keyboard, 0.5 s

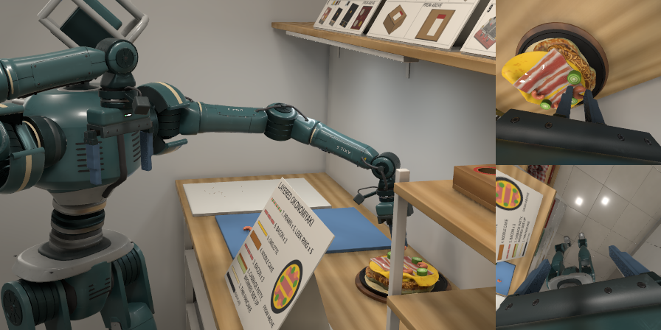R -231 314 1147, 0 100 0, -63 0 -78, 110. L 392 617 1545, 21 97 -12, 56 -2 83, 21. Base. Camera 711, 0 25 97, 100 0 0

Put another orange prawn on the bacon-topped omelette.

L> d8 f20 s9 e2 z11
